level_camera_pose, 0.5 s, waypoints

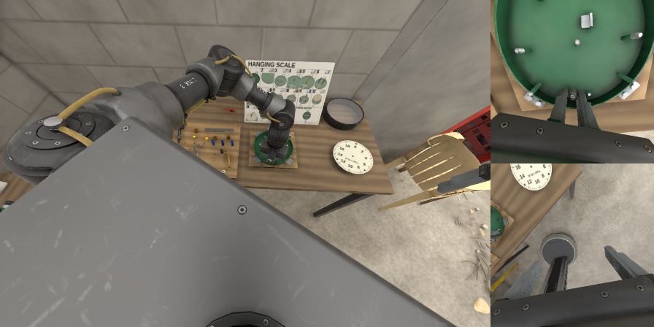R 458 318 74, 0 100 0, 83 0 -56, 110. L 124 700 377, 0 100 0, 92 0 -39, 18. Base. Head 34 63. Camera 725, 0 89 45, 100 0 0
R614579269500600500583500444110 L531675344500600500592500461018 B500500500 E500500

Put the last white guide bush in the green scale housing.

L519663341500600500592500462024
